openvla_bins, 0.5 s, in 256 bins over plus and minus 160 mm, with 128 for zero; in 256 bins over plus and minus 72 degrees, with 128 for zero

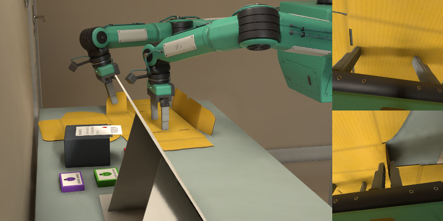R -171 -35 1804, 27 93 26, -29 -18 94, 10. L -20 31 1697, 2 96 27, -28 -26 93, 109. Base. Camera 495, 0 -96 -26

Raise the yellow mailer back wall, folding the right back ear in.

128 130 128 133 128 128 3 128 128 128 128 128 128 255 128 128 128
